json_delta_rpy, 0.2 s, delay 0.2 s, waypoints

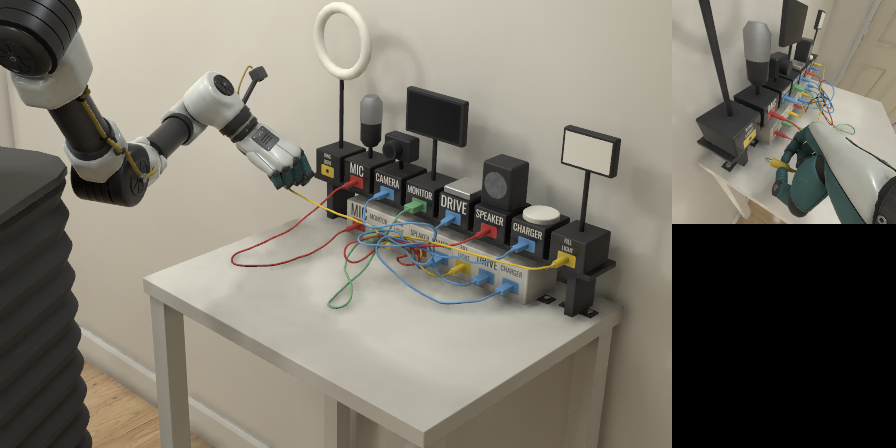R 570 -333 91, 42 -16 -89, -35 -94 0, 1, tips 19 34 107, 19 54 109, 7 46 62, -10 43 55, -22 42 50. Base. Camera -1119 -923 809, 87 27 -41, 29 -96 1

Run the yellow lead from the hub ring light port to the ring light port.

{"arm": {"position": {"x": 6.2, "y": -12.4, "z": -2.6}, "rotation": {"roll": -0.4, "pitch": -0.2, "yaw": -7.3}, "grip": 0.00, "thumb": {"thumb_x": 0.9, "thumb_y": 10.6, "thumb_z": -5.2}, "index": {"index_x": 3.0, "index_y": -12.0, "index_z": -8.1}, "middle": {"middle_x": 0.0, "middle_y": -1.0, "middle_z": 1.0}, "ring": {"ring_x": -0.2, "ring_y": -0.1, "ring_z": -0.2}, "little": {"little_x": 0.3, "little_y": -0.3, "little_z": 0.1}}, "base": {"forward": -0.1, "left": -0.2, "turn_left": 0.0}}
